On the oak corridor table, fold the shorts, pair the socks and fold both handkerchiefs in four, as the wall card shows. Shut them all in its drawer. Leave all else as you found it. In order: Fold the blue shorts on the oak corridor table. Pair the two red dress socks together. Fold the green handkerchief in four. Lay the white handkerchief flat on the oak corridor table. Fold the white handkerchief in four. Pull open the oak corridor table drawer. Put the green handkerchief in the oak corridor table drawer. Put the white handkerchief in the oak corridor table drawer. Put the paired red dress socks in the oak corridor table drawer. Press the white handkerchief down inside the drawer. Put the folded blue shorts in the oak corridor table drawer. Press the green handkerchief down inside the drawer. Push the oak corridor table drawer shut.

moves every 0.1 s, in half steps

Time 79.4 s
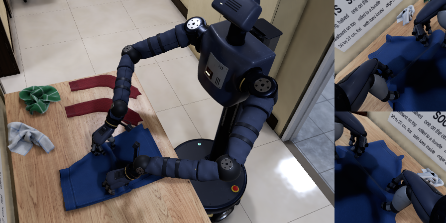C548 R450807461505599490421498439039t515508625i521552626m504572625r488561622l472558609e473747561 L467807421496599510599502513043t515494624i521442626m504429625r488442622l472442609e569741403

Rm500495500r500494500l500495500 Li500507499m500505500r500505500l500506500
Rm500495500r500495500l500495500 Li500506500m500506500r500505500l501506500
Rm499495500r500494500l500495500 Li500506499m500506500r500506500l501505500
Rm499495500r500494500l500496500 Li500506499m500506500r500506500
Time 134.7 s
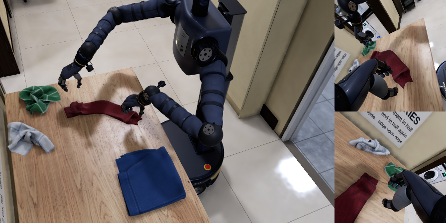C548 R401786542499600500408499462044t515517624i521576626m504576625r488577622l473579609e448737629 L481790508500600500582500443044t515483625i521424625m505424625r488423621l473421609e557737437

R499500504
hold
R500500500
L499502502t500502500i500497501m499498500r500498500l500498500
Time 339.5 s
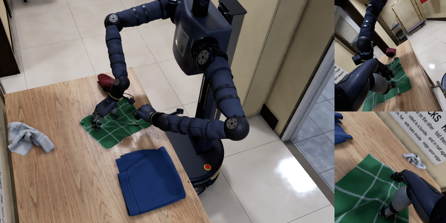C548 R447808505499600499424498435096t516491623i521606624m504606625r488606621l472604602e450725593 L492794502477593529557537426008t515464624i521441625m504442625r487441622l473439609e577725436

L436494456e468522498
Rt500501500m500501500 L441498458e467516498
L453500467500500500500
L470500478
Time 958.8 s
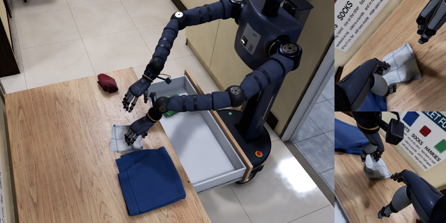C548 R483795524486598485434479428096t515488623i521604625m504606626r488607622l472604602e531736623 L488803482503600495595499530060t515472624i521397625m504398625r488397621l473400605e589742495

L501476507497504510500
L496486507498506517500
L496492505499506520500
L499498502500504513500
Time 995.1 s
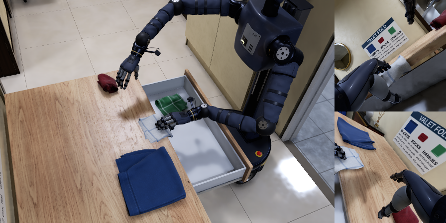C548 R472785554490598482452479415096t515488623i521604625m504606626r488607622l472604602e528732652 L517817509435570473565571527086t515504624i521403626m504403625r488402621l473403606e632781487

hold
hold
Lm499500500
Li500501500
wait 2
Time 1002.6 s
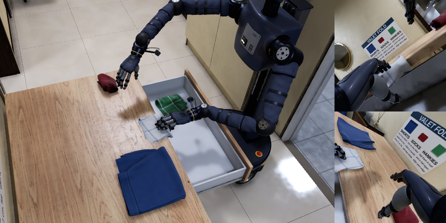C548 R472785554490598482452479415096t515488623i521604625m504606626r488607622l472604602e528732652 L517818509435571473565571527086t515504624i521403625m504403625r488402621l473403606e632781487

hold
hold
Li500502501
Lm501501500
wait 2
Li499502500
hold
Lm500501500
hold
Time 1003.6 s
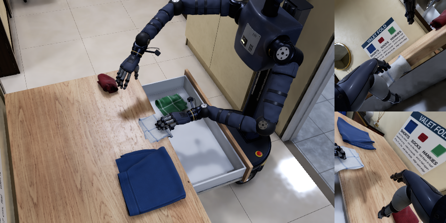C548 R472785554490598482452479415096t515488623i521604625m504606626r488607622l472604602e528732652 L517818509435571473565571527086t515504624i521403625m504403625r488402621l473403606e632781487

hold
Lm499501500
hold
Lm499501501
Lm500501501
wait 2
L496492498499500502500t500497500i500504500m500502500r500503500l500503501
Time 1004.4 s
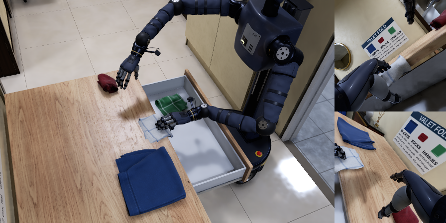C548 R472785554490598482452479415096t515488623i521604625m504606626r488607622l472604602e528732652 L517817509435570473565571527086t515504624i521403625m504403626r488403621l473404606e632781487

L495482497500500504500t500495500i500506500m500504500r500506500l500505502
L489484495498500508500t500495500m500504499l500505502
L487492496496500509500t500495500i500505500m500504500r500506500l499506501
L487498496495500511500t500495500i500505500m500505500r500505500l499504500
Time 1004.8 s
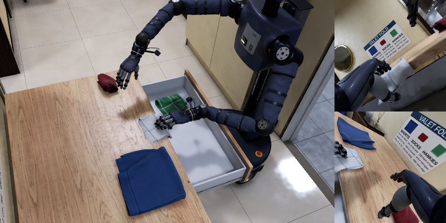C548 R471785554490598482452479415096t515488623i521604625m504606626r488607622l472604602e528732652 L515815508431566471561575525073t515497624i521410625m504408625r488410621l473414610e631781488

L488498497495500511500t500495500i500505500m500505500r500505500
L493498496496500507500t500495500i500505500m500505500r500505500l499499499
L496498498497500505500t500495500i500505500m500505500r500505500l499497498
L500496500t500495500i500505500m500505500r500505500l499497498
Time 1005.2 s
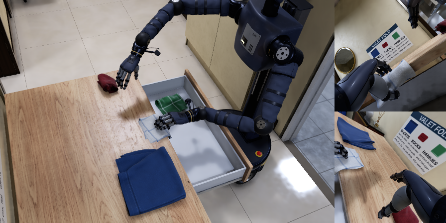C548 R471785554490598482452479415096t515488623i521604625m504606626r488607622l472604602e528732652 L513814507427562470557579523061t515491624i520417625m504414625r488416621l473418611e630782489

L502496501t500495500i501505500m500505500r500505500l499492498
L504494502t500495500i501505500m500505500r500505500
L505494503t500496500i500505500m500505500r500505500
L505494503t500496500i500505500m500505500r500505500
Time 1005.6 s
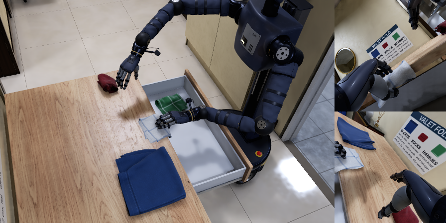C548 R471785554490598482452479415096t515488623i521604625m504606626r488607622l472604602e528732652 L514813508427562470557579523049t515486624i521423625m504420626r488422621l472410609e631782489

L504494500t500496500i500505500m500505500r500505500
L504496500t500496500i500505500m500505500r500505500
L505496503t500496500i500505500m500505500r500505500
L505496503t500496500i500505500m500505500r500505500
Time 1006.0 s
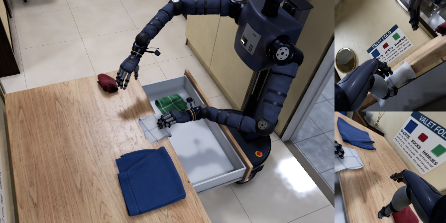C548 R471785554490598482452479415096t515488623i521604625m504606626r488607622l472604602e528732652 L515812508427562470557579523038t515481624i521429625m504427625r488429621l472410609e631782488

L504494502t500496500i500505500m500505500r500505500
L504494502t500496500i500505500m500505500r500505500
L505496503t500496500i500505500m500505500r500505500
L505496503t500496500i500505500m500505500r500505500e501496494
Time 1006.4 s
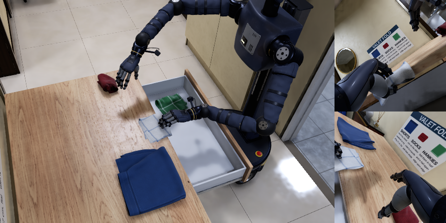C548 R471785554490598482452479415096t515488623i521604625m504606626r488607622l472604602e528732652 L516811508427562470557579523027t516477624i521435625m504433626r488435621l472410609e632782488

L505496503t499496500i500505500m500505500r500505500e499494493
L505494503t499496500i500505500m500506500r500505500
L505496503t500496500i500505500m500506500r500505500
L505496503t500495500i500505500m500506500r500505500
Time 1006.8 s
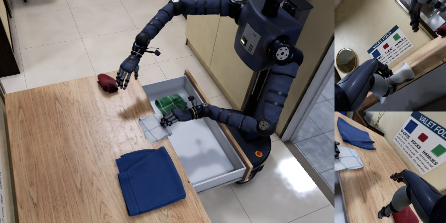C548 R471785554490598482452479415096t515488623i521604625m504606626r488607622l472604602e528732652 L517810509427562470557579523016t515472625i521441626m504440626r488441622l472410609e632781487

L506496501t500495500i500506500m500506500r500505500
L506496501t500496500i500506500m500506500r500505500
L505496503t500495500i500506500m500506500r500505500
L505494503t500495500i500507499m500506499r500505500
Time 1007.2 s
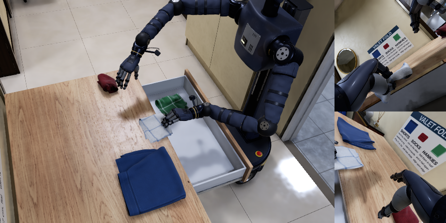C548 R471785554490598482452479415096t515488623i521604625m504606626r488607622l472604602e528732652 L518810509427561470557579523006t515468625i521447626m504447626r488447622l472410609e633781486

L505496503t500494500i500507498m500507499r500505500
L505496503t500493499m500506499r500505500
L505496503t500491497i499506498m500503498
Lt502478492i498512495m501506496
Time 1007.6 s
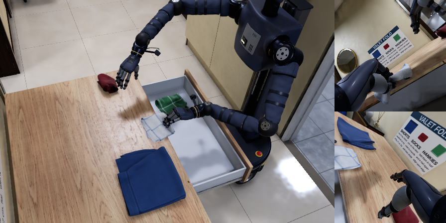C548 R471785554490598482452479415096t515488623i521604625m504606626r488607622l472604602e528732652 L519809510427562470557579523002t515467625i522449626m503450626r488452622l472410609e634781486

Lt503467486i497518492m501509495l501501500
Lt504465484i497520491m501510495
Ll500501500
Ll500502501
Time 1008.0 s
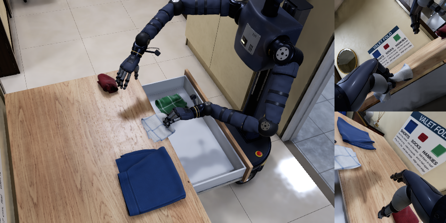C548 R471785554490598482452479415096t515488623i521604625m504606626r488607622l472604602e528732652 L519809510427562470557579523000t515466625i522451625m503450626r488452622l473411609e634781486

hold
Lt504464483i496519490m502510494
Ll500499500
hold
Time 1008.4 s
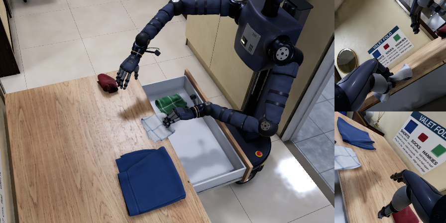C548 R471785554490598482452479415096t515488623i521604625m504606626r488607622l472604602e528732652 L519809510427562470557579523000t516465625i522450626m504450626r488452622l472412610e634781486

Li496520490
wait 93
L496486498504500493500
L491472496507500486500
L487458496510500480500
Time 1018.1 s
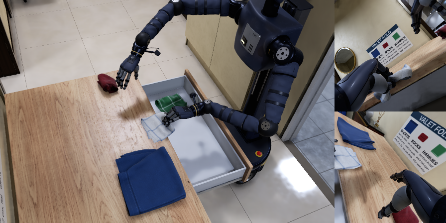C548 R471785554490598482452479415096t515488623i521604625m504606626r488607622l472604602e528732652 L518806510430566471561575525000t515465625i522449626m504450626r488452622l472412610e633779485

L486454497510500474500
L487448498511500472500
L493448501512500470500e467454477
L496448505512500470500e463452480
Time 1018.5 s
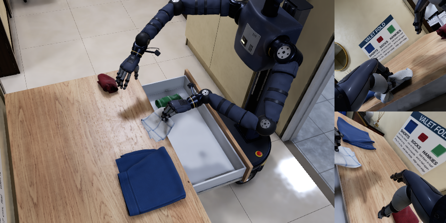C548 R471785554490598482452479415096t515488623i521604625m504606626r488607622l472604602e528732652 L516796509445580477574560531000t516465625i522450626m504450626r488452622l472412610e627771480

L496448505512500470500e463454484
L495452506511500472500e462458491
L496452507511500472500m501511495
L498456508512500470500
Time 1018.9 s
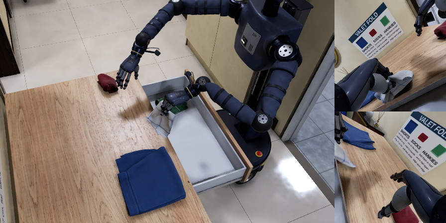C548 R471785554490598482452479415096t515488623i521604625m504606626r488607622l472604602e528732652 L516786511463591484584540535000t516465625i522450626m503450626r488452622l472412610e619762478

L501458512512500470500
L508460515512500470500
L514462518511500472500
L519468520512500475500
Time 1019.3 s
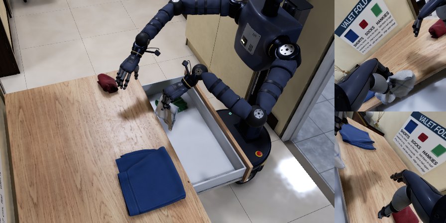C548 R471785554490598482452479415096t515488623i521604625m504606626r488607622l472604602e528732652 L518778514483598493591518538000t515465625i522450626m502450626r488453622l472412610e612755479

L520474519511500478500
L517482515506500483500
L513488511503500488500
L505494507
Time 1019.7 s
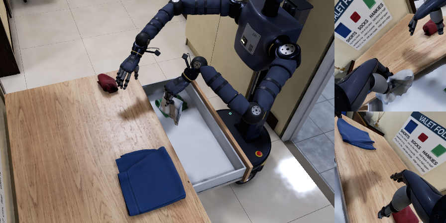C548 R471785554490598482452479415096t515488623i521604625m504606626r488607622l472604602e528732652 L523774518496600498592505538000t515465625i522450626m502450626r488453622l472412610e608752480

L501496503501500498500
L500500500501500498500
hold
hold
